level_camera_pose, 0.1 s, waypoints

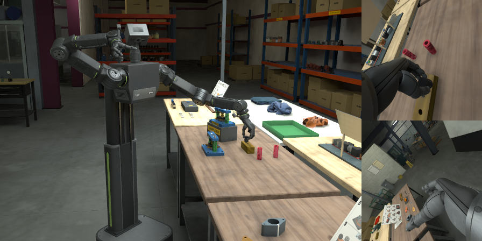R -246 72 1690, 84 24 -49, -55 30 -78, 81, tips 13 -10 103, 18 89 104, 3 90 105, -11 90 102, -24 88 86. L 414 615 2140, -16 98 12, -79 -20 58, 19, tips 13 -22 104, 20 -53 105, 5 -54 105, -8 -34 50, -18 -34 45. Base. Camera 714, 0 23 97, 100 0 0
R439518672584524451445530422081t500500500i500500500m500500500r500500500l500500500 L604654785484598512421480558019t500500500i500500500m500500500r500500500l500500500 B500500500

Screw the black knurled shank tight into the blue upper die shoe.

R438518672584523451445530422081 L582645783486598516435479573004t502480494i498510497m500509497r500500499l500499498 B499500500
